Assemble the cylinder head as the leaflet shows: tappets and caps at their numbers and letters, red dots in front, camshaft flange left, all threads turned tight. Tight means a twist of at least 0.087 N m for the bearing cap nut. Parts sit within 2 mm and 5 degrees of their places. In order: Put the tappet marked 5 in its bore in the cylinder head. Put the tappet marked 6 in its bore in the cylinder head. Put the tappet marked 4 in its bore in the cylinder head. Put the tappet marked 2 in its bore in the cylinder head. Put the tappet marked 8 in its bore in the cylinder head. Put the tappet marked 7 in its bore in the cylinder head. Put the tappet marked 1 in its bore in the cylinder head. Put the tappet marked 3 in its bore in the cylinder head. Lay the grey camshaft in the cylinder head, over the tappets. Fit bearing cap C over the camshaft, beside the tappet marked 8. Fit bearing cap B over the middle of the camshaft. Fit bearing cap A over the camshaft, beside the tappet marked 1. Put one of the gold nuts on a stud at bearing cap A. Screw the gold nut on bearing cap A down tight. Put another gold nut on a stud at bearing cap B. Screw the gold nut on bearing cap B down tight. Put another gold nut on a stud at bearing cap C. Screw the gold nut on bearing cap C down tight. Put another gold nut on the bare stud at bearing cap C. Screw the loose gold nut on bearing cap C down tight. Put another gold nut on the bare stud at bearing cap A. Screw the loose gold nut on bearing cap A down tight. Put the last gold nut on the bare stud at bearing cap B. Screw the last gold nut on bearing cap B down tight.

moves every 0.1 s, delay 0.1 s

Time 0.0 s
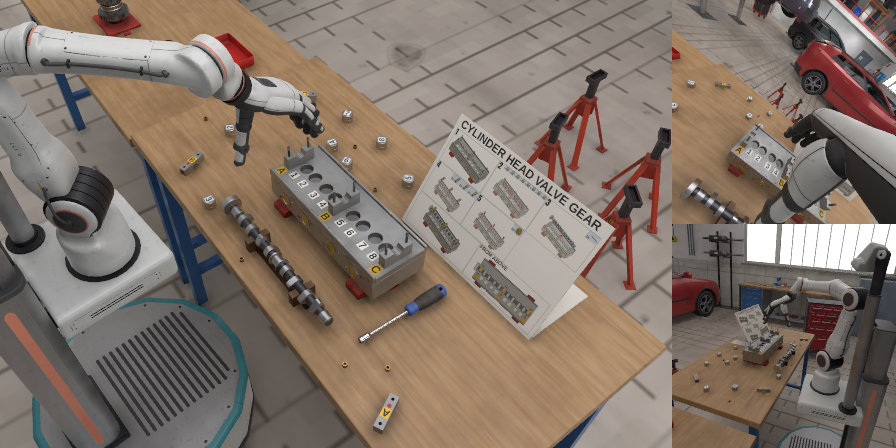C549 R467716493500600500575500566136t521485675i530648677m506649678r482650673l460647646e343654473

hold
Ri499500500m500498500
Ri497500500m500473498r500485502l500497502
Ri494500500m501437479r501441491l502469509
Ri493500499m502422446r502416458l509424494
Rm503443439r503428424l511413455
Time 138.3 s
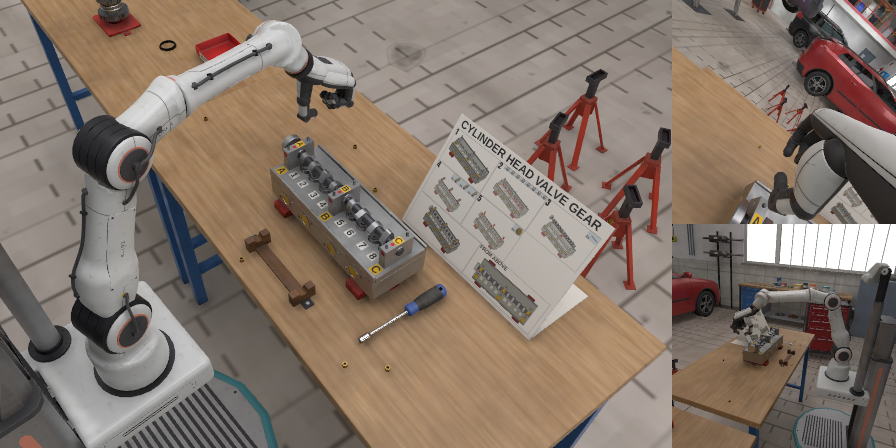C549 R494740544500600499576501565016t524539655i525590657m509562605r486557594l470555584e410672435

R512514511t500501500i500499500
R511515510501499499500t500502499i501495498m500500499r500500498l500500499
R510517509501498500500t500498500i500499500m500500501r500500499l501500500
R509518508t500504500r500500501
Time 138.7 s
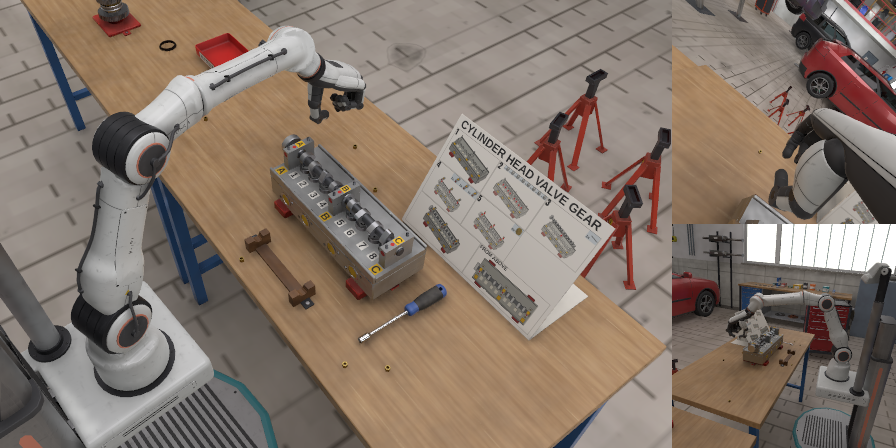C549 R500747550500600499574500567010t524542654i526585656m509561605r486557593l470555584e416675441

R509518508501499499500t500504499i500498499m500501500r500500501
R510517508501499499500t501512497i501491496m500500496r500501497l500501497
R510518508501499500500t500500501i500501500m500501500r500500499l500500501
R510519509501499500500t500500502i499504502m500500501r500500501l500500501
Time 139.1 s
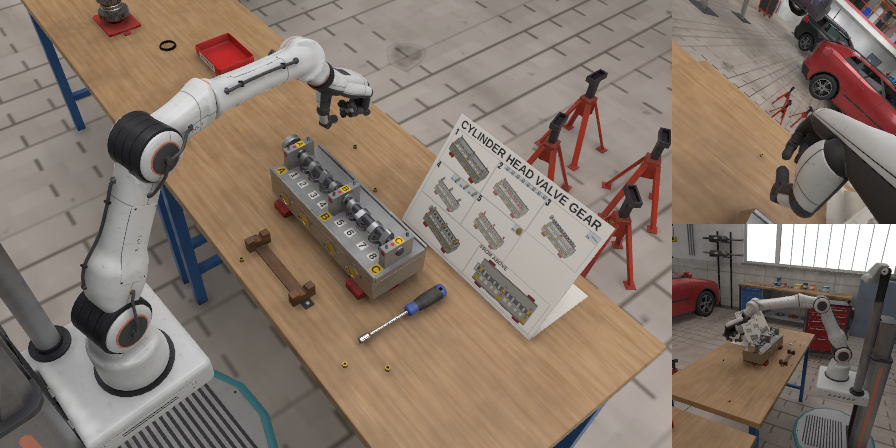C549 R504755554500600500573500568001t525549653i526581654m509562603r486557592l470556583e420678446

R509520508t499497502
R509518508501498499500r500500501
R508517508
R509519508501499500500
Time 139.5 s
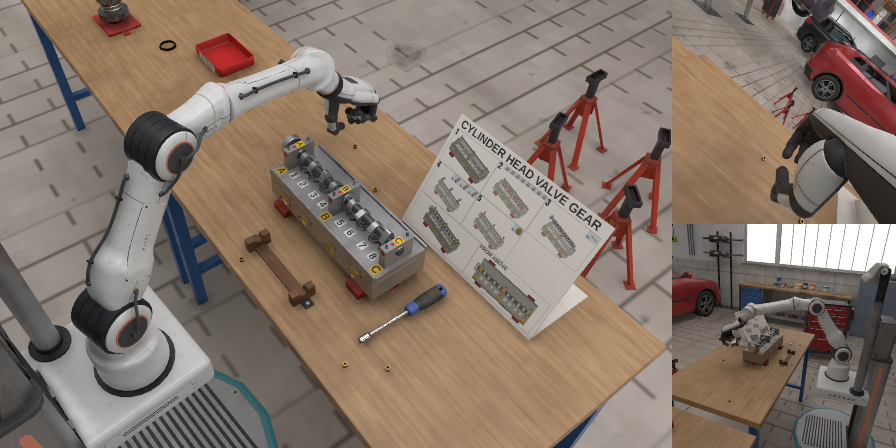C549 R508764558500600500571500570006t524547655i525586657m509562605r486557594l470556585e424683450

R509519508501499500500
R510519508
R509518508500499499500
R508519507
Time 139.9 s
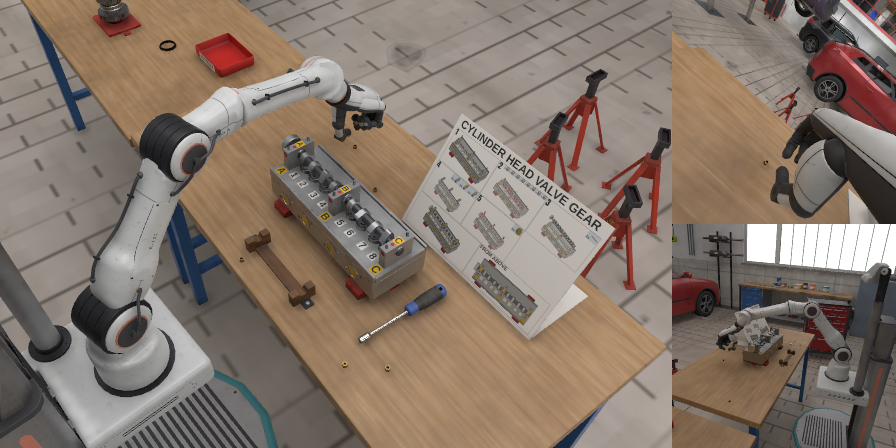C549 R513773562500600500570500571006t524547655i525586657m509562605r486557594l470556585e429688455

R507520506501499500500
R505519504501499500500
R503517502
R502514501
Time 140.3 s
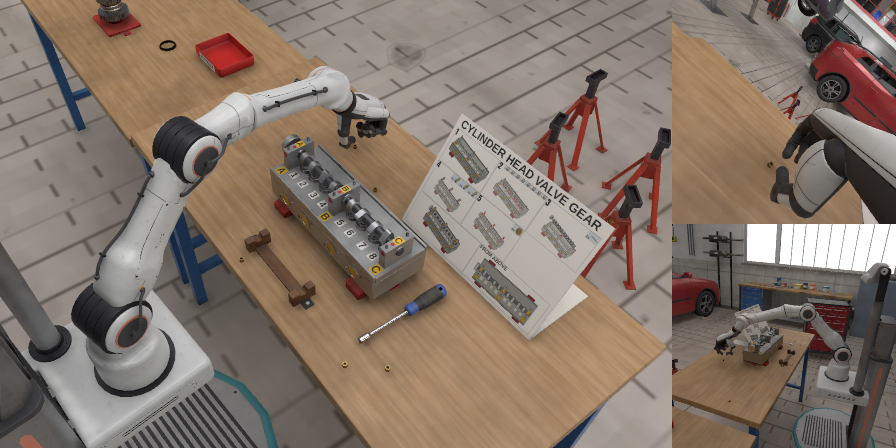C549 R515782565499600499569501572006t524547655i525586657m509562605r486557594l470556585e433693459

R501512500
R500510499
R500508499
R500504499
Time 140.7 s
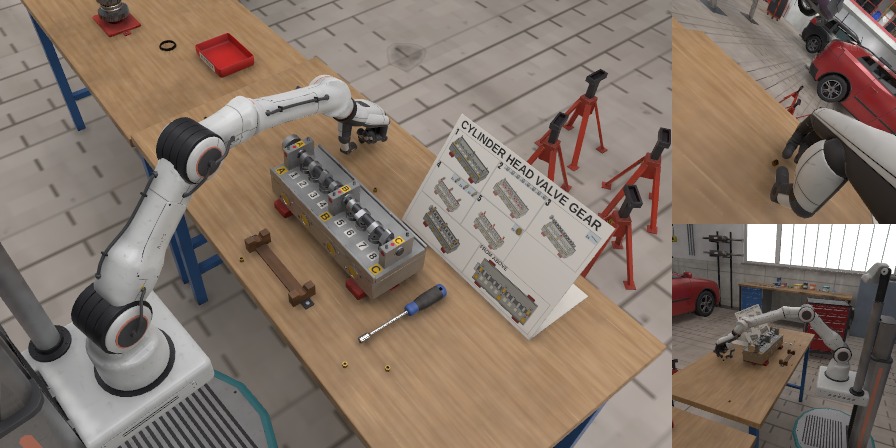C549 R516787565500600500569500572006t524547655i525586657m509562605r486557594l470556585e434695461

hold
hold
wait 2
R499501500500501500500
R498502502500503500500
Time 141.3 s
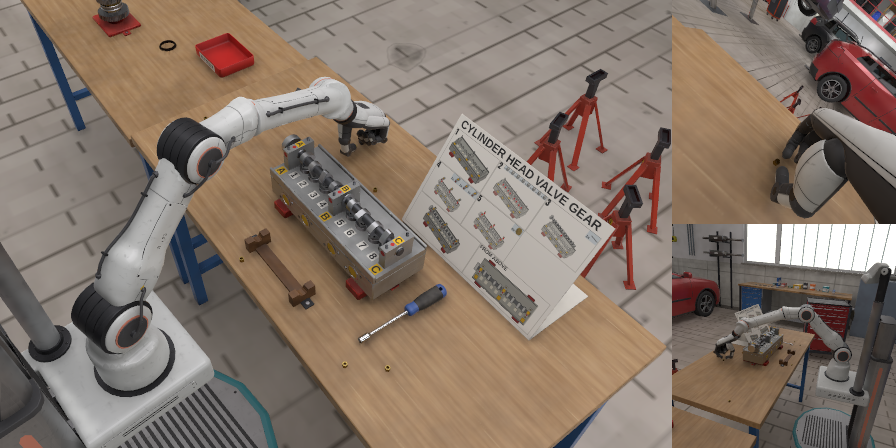C549 R516788565500600500569500572006t524547655i525586657m509562605r486557594l470556585e434695461

R498503503500504500500
R498504503501504500500
R498506502500503500500
R498506501
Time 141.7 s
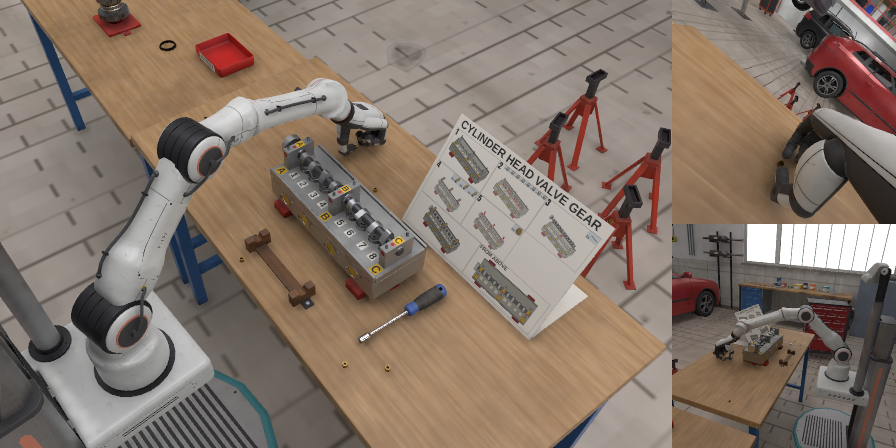C549 R515790567500600500573500568006t524547655i525586657m509562605r486557594l470556585e434696462

R499503500
R499503499
R499503498500500500500
hold
hold
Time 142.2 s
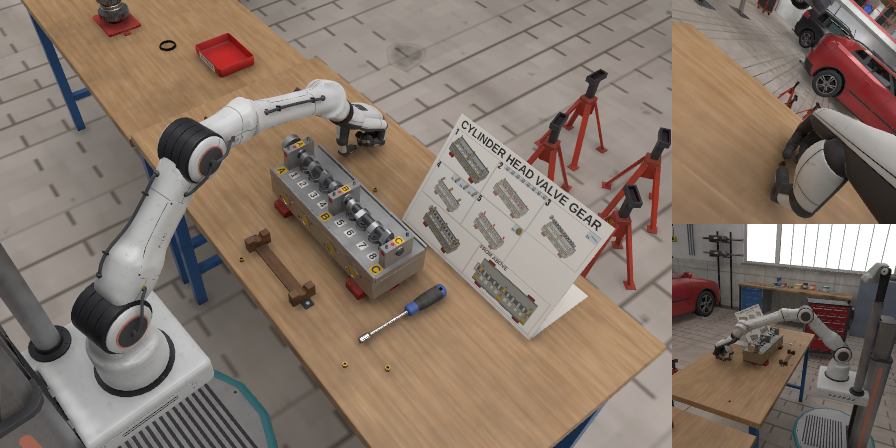C549 R515791568500600501574500567005t524547654i525585656m509562605r486557594l470556585e433696463

R498497498i499502502
R498493498t500503500i500499501
R499494498t500506500i500495500
R500496498t500505500i501494499
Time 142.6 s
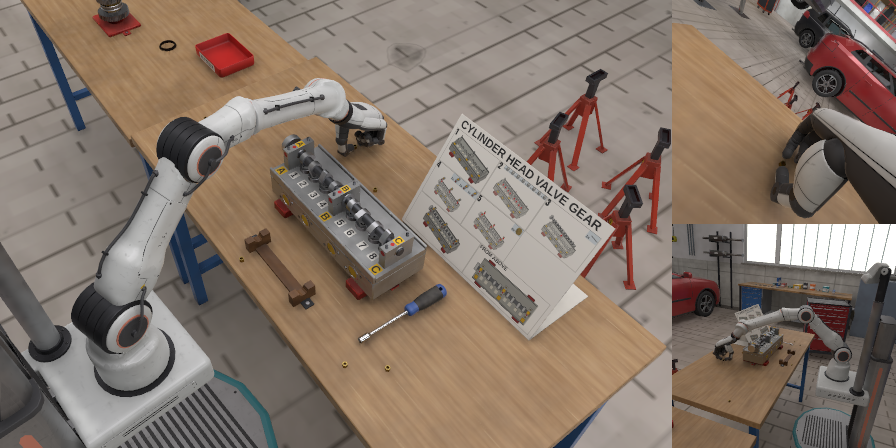C549 R515790567500600500574500567006t524547655i525587657m509562605r486557594l470556585e433696462

Rt500504500i501495500
Rt500503500i501495500
Ri500495500
Rt500503500i500495500
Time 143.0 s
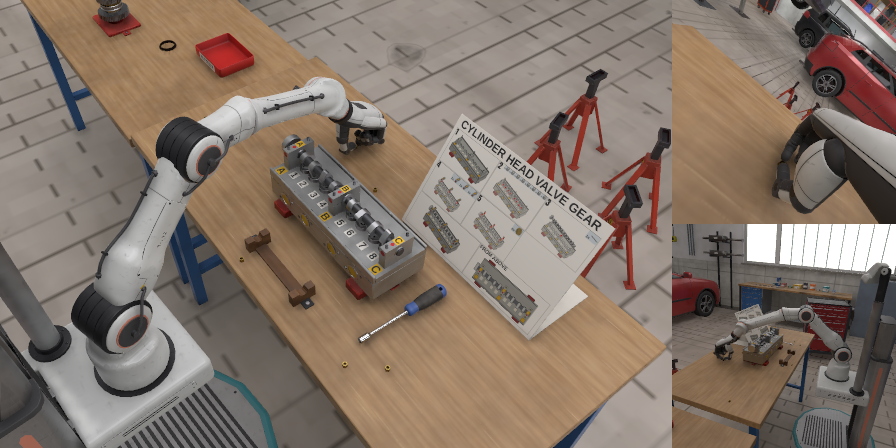C549 R515789567500600500574500567000t524553655i526580657m509562605r486557594l470556585e433696462

Rt500499500i500499500
Rt501502498i501498498m500500499r500500498l500500499
Rt501503497i501497497m500500495r500500496l501500496
Rt501503498r500500496
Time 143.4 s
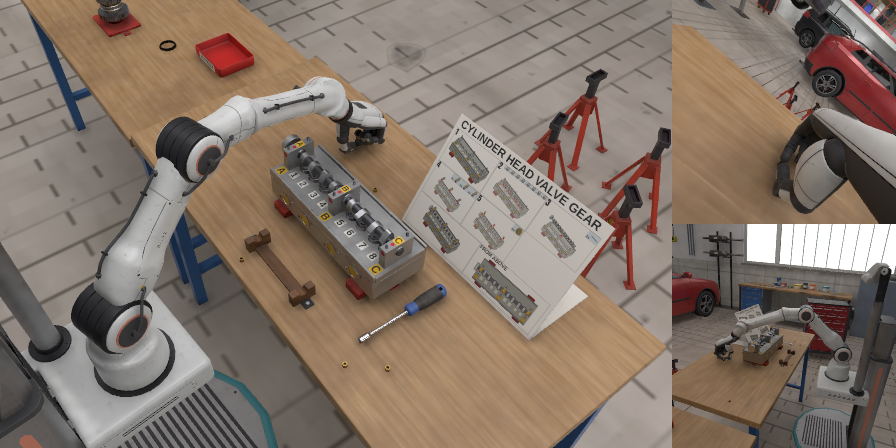C549 R515789567500600500574500567000t524553655i526578657m509562605r486557594l470556585e433696462

Rt500504499i500496499m500500495r500500496l501501496
Rm500500496r500500496l501501496
Rm500500496r500500496
Rt501504498m500500496r500501496l500501497
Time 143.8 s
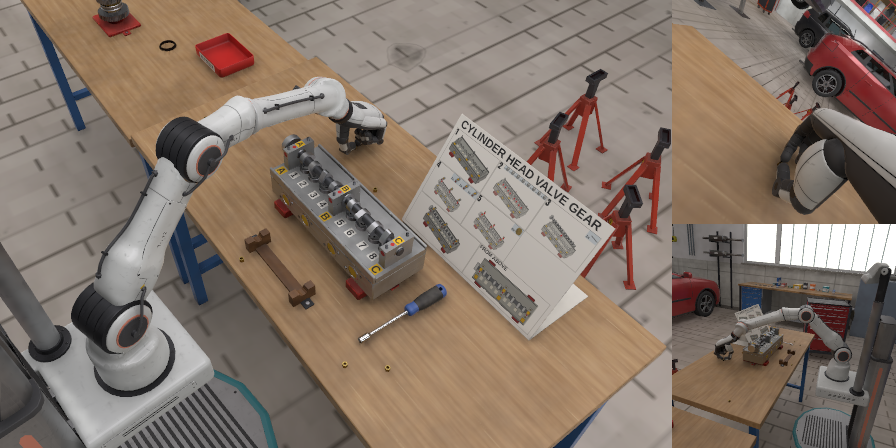C549 R515789567500600500574500567000t524553655i526578657m509562599r486557588l470556579e433696462

Rm500500496r500501496l500501497
R500496499
R500493499m500501497r499501497l500501498
R499490499
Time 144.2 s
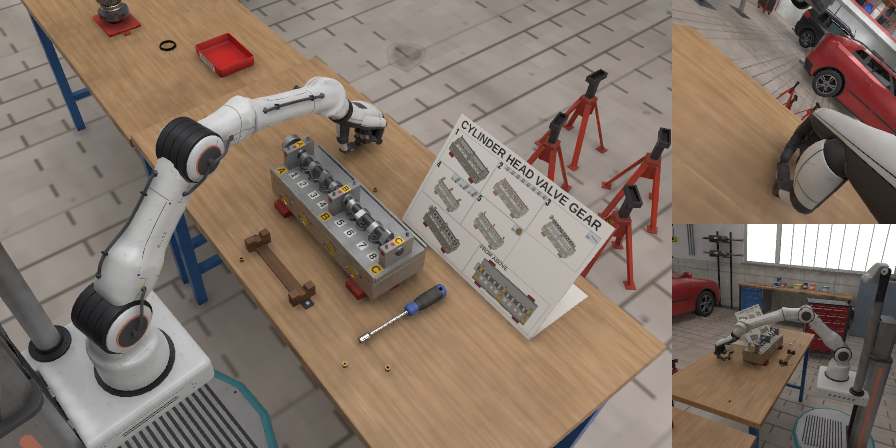C549 R515789567500600500574500567000t524553655i526578657m509562594r486558584l470558576e433695462

R499489498
R496483495500498500500r500502499
R492476490500496500500
R486467483500493500500
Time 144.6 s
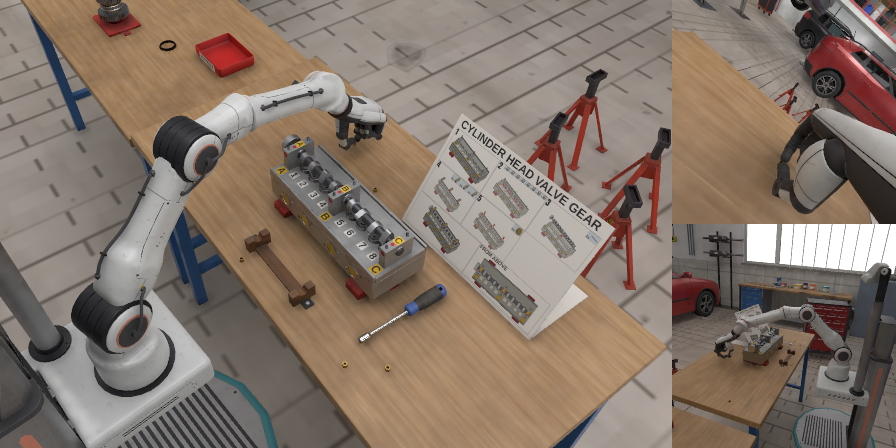C549 R514784566500600500573500568000t524553655i526578657m509563592r486559582l469558575e432693461

R482460477500489500500
R480458473500488500500
R478457472500488501500
R478457472499487502500
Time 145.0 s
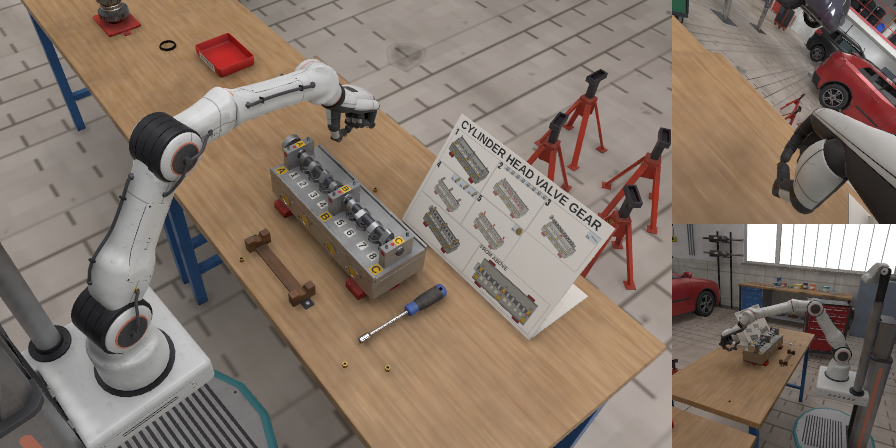C549 R507768558502600501563498578000t524553655i526578657m509563592r486560582l469558574e425682450

R478457472499486502500
R476461471499486502500
R474465468499486502500
R474476468499485502500
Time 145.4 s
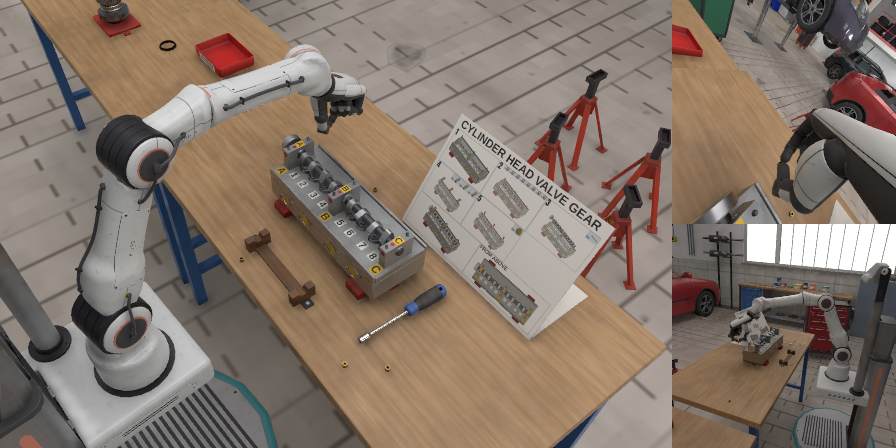C549 R497750545501600501545499589000t524553655i526578657m509563592r486560582l469558574e417674437

R475488469499485501500
R481502477499489502500
R489510486499494502500
R496510494
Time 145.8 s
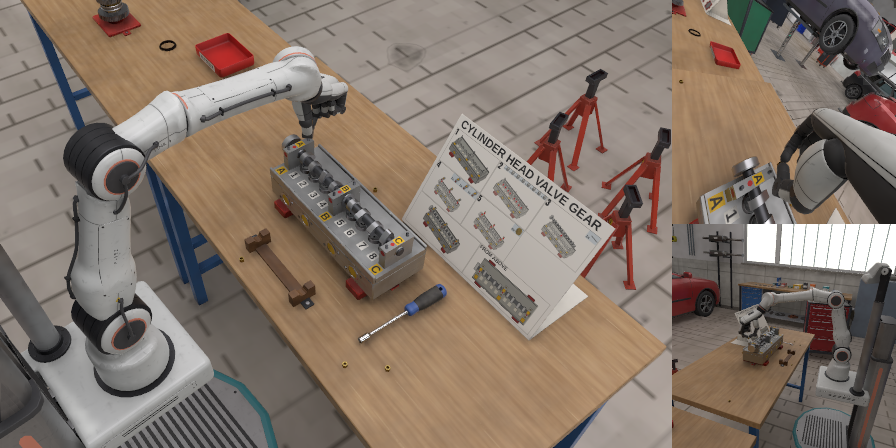C549 R486744533502600501527499596000t524553655i526578657m509563592r486560582l469558574e409669427

hold
hold
hold
R499501500
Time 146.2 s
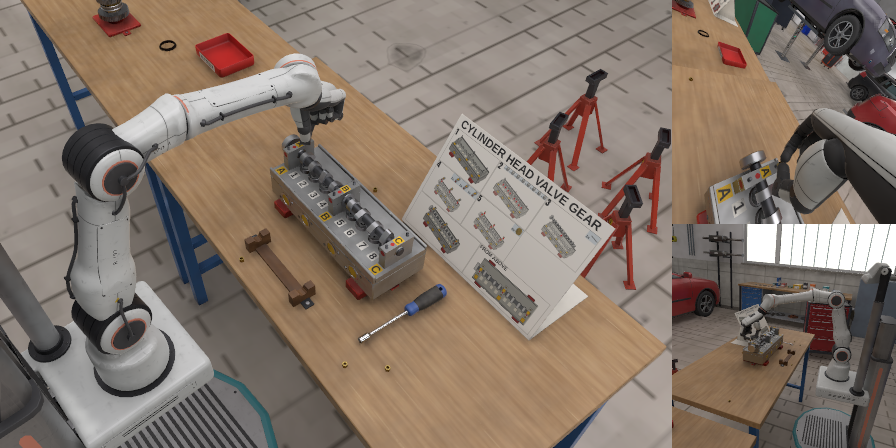C549 R486747532500600500525500597000t524553655i526578657m509563592r486560582l469558574e409669426

R498503500
R498503499
R499501499
R500500499
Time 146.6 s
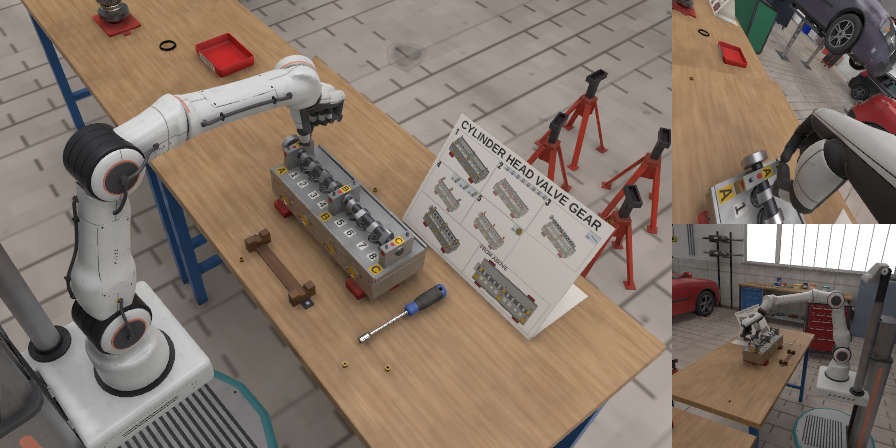C549 R485748532500600500525500597000t524553655i526578657m509563592r486560582l469558574e409669427

hold
hold
hold
Rt500502499i501498499
Rt501500500i500499500
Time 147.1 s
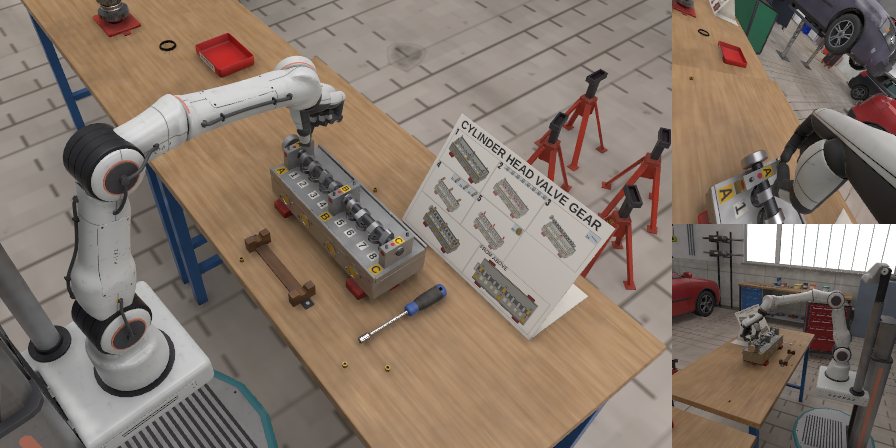C549 R485749532500600500525500597000t524553655i526578657m509563592r486560582l469558574e409669427

Rt500499500i500501500
Rt500498500i499502500
Rt500497500i500503500
Rt500493500i499508500m500500503r500499503l500499502
Rt500496500m499501506l500500504
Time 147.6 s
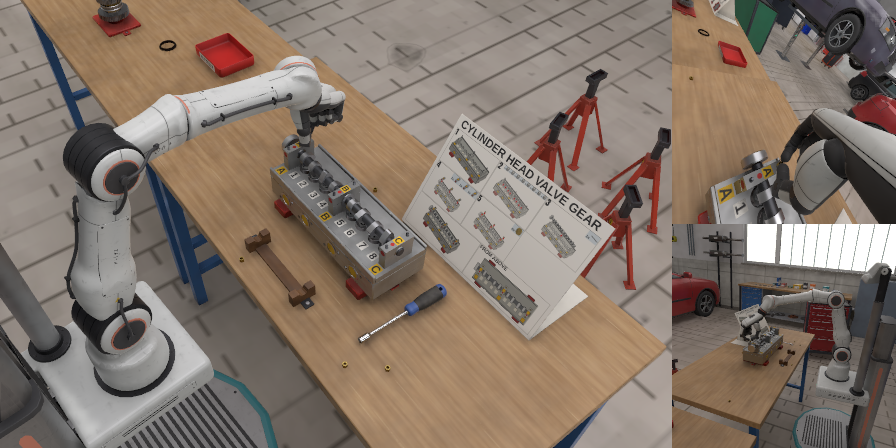C549 R485749532500600500525500597000t525551655i526579657m509563592r486560582l469558574e409669427

Rm499500509r500498509l500500505
Rm500501506l500500505
Ri500500499m500500503r500500505l500499502
R503501497t500504499i500497498m500499505r500500504l501497505
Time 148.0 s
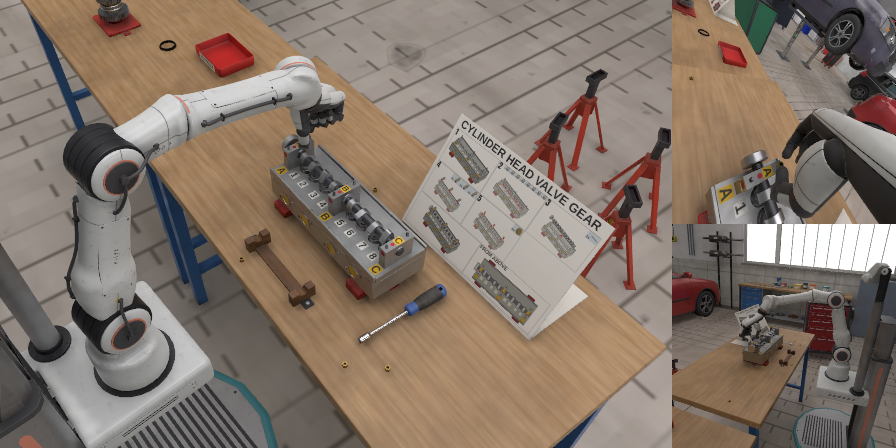C549 R485749532500600500525500597006t525547655i525587657m509563600r486558589l469558580e409669427

R510505495t501506498i501495498m500498503r500500501l501498502
R511506494t500501499i500498499m500499504r500499503l501499503
R506503496t500504498i501495498m500500499r500500499l501500499
Rt500498501i500500501m500500502r500500501l501500501
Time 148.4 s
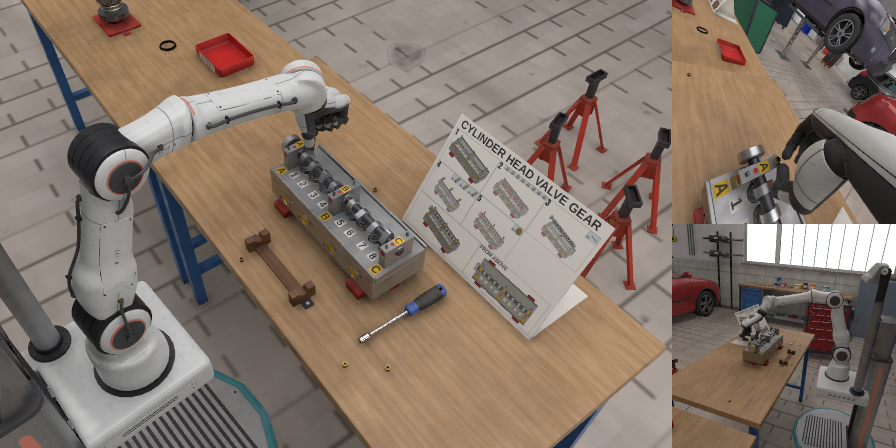C549 R488751531500600500525500597000t525552653i526583656m509561604r486557593l469556583e411670427

Rt500501500i500498500m500501500r500500499
Rt499498502i499502502m500500502r500500501
Rl500500501
Rt500499501
Rt500499500
R499499499
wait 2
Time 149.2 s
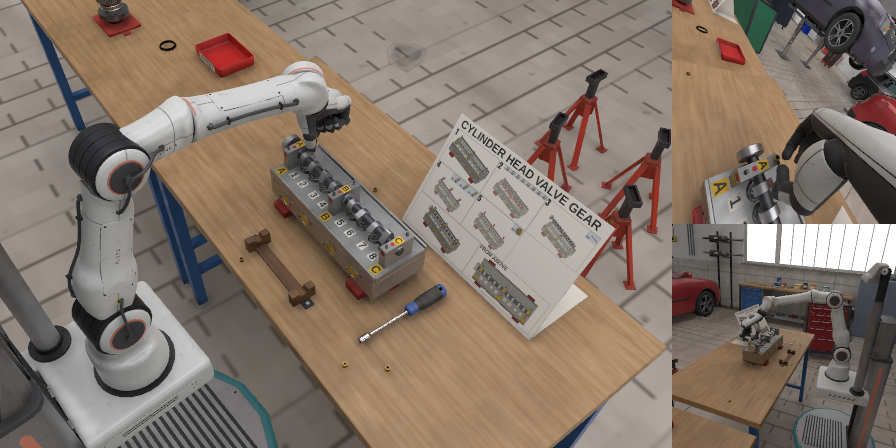C549 R489751531500600500525500597001t524550655i525584657m509561605r486557594l470555585e411670427

R501500505
R500501511
R485501512
R470499508
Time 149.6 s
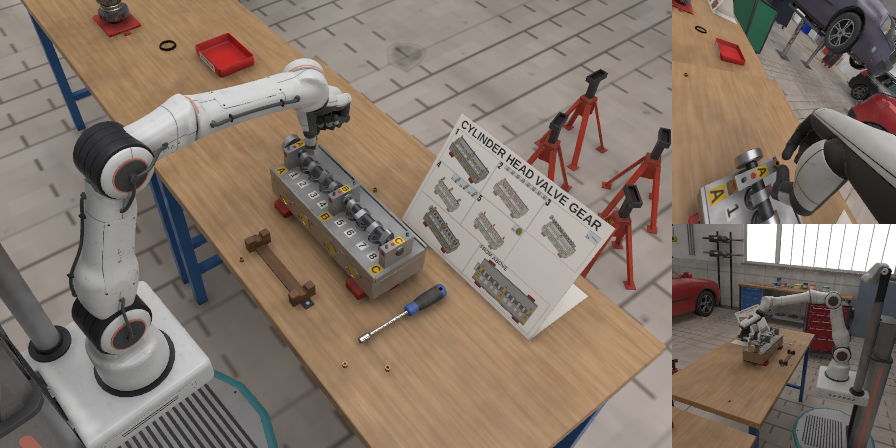C549 R488751534500600500525500597002t523549655i525584657m509561605r486557594l470555585e412671429

R470498497t504502500
R485497487t507507498
R513498482t502502499
R530499487
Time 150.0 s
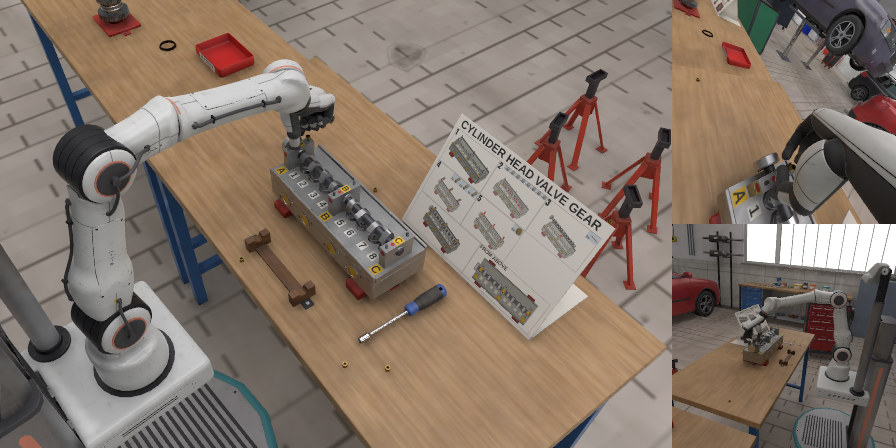C549 R480751531501600500525500597001t525550655i525584657m509561605r486557594l470555585e406669425

R526501502t499500500
R514501512i500498499
R488500516500500500500
R470499509
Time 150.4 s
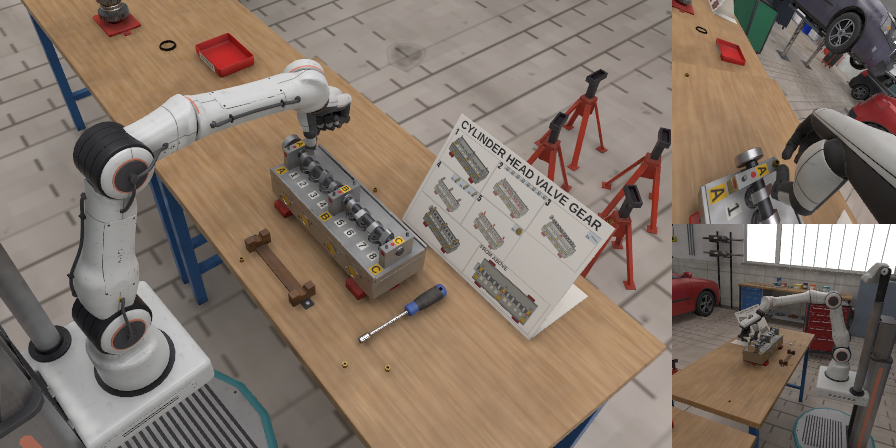C549 R488751534500600500525500597002t523549655i525584657m509561605r486557594l470555585e412671429

R471498497t504502500
R485498487t507507498
R512498483t502502499
R530499487
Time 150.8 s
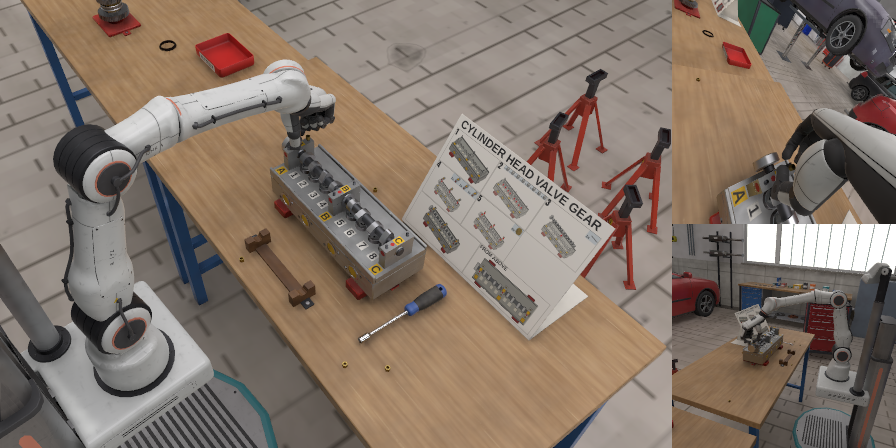C549 R480751531500600500525500597002t525550655i525584657m509561605r486557594l470555585e407669425

R526501502t499500500
R510501513
R486500517
R470499510
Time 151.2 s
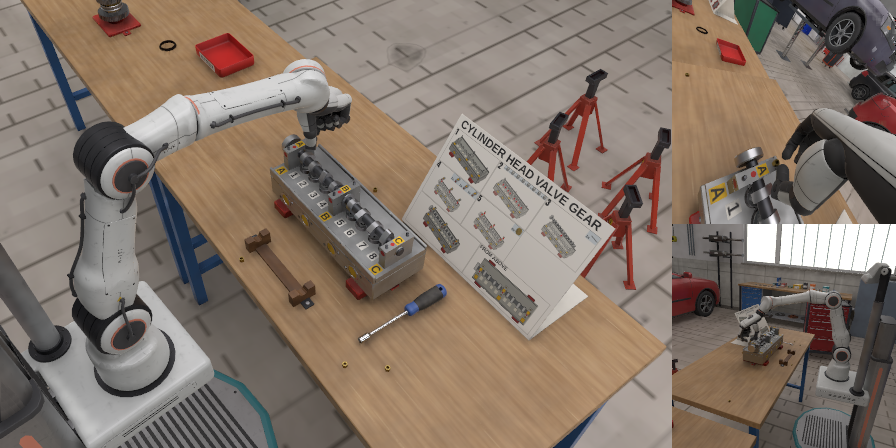C549 R488751534500600500525500597002t524550655i525584657m509561605r486557594l470555585e412671429

R470498497
R485498487t507507498
R512498482
R530499487t500501500
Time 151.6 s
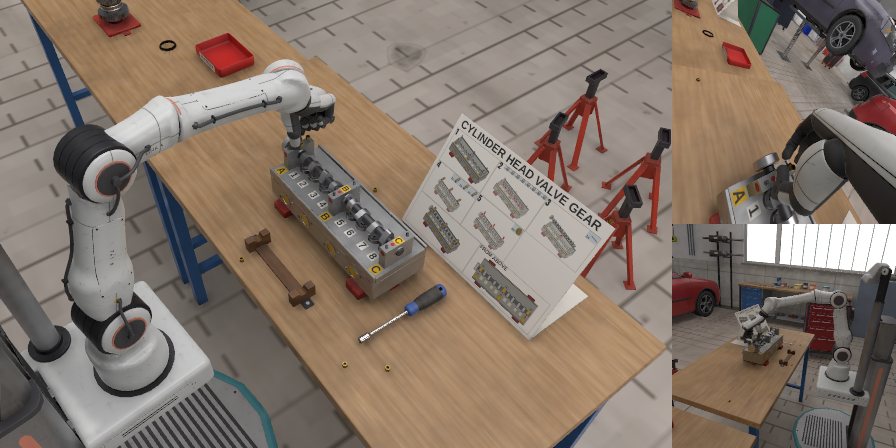C549 R480751531500600500525500597001t525550655i525584657m509561605r486557594l470555585e407669425

R526500502t499500500
R515501512
R487501516t500499500
R470499510
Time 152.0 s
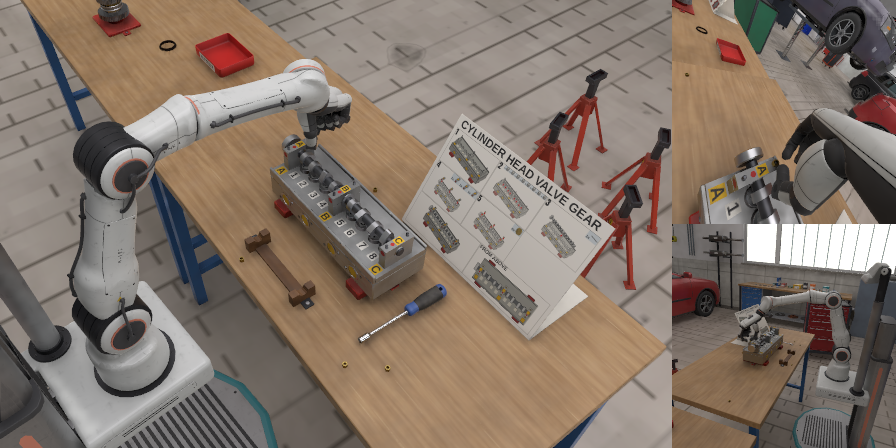C549 R488751534500600500525500597001t523550655i525584657m509561605r486557594l470555585e412671429

R470498497
R484499487t507506499
R512499483
R530499488t500501500
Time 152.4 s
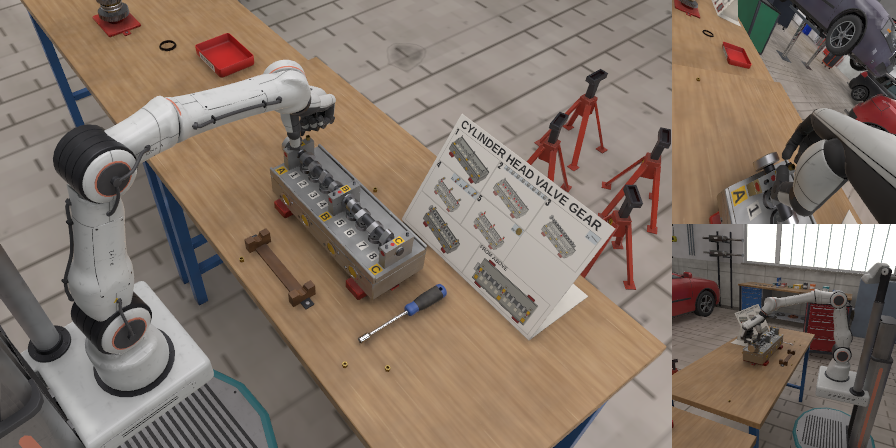C549 R480751531500600500525500597002t525549655i525584657m509561605r486557594l470555585e407669425

R526500502
R509501513
R485500516
R469499510
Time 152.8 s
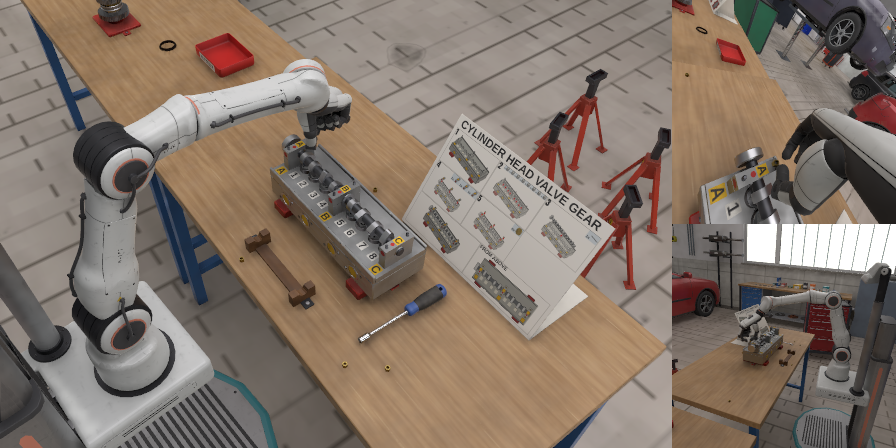C549 R488751534500600500525500597002t523550655i525584657m509561605r486557594l470555585e412671429

R471498497
R486499487t507507498
R513498483t502502499
R529499488t500500499
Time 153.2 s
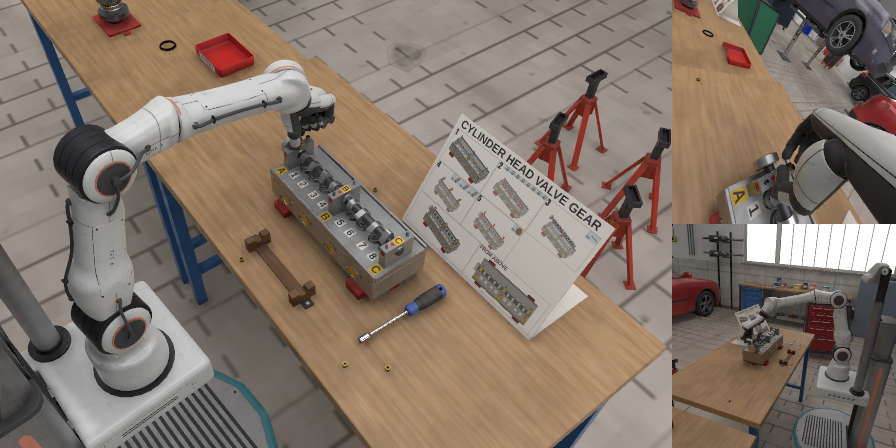C549 R480751531500600500525500597001t525550655i525584657m509561605r486557594l470555585e407669425

R525501502t499499500
R510502513i500497499
R486500516i500499500
R469498510
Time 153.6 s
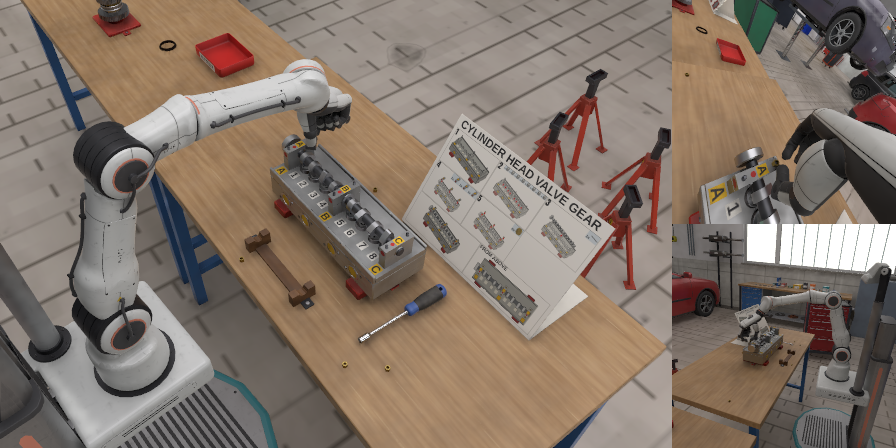C549 R488751534500600500525500597002t524549654i525584657m509561605r486557594l470555585e412671429

R470498497t504502500
R486499487t507507499
R513499483t502502500
R529498487t500501500
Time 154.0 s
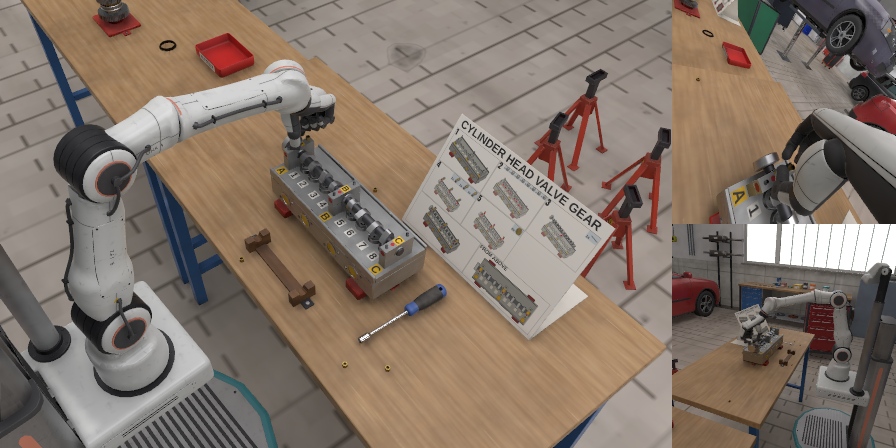C549 R481751531500600500525500597001t525550655i525584657m509561605r486557594l470555585e407669425

R526500502t499500500
R513501512i500498499
R487501516
R470499510
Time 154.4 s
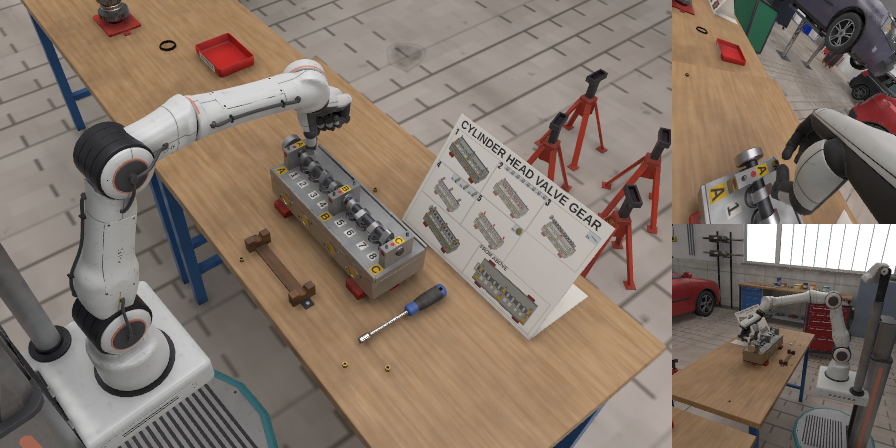C549 R488751534500600500525500597001t523550655i525584657m509561605r486557594l470555585e412671429

R470498496
R481499486t510504498
R510499484t505503499
R530499489t501500500
